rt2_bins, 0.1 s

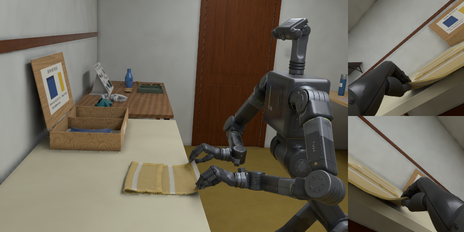R 406 -63 858, 81 0 -58, 58 0 81, 0, tips 13 42 125, 22 53 126, 3 49 126, -13 47 122, -28 49 109. L 407 191 859, 81 0 -58, -58 0 -81, 0, tips 15 -39 125, 22 -52 126, 3 -47 126, -13 -47 122, -27 -49 109. Base. Camera 622 1458 1447, -8 -97 -24, -100 7 5

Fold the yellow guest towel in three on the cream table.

0 130 128 132 129 133 128 255 128 128 128 128 128 128 128 128 128 128 128 128 128 128 128 130 128 132 128 133 128 255 128 128 128 128 128 128 128 128 128 128 128 128 128 128 128 128 128 128
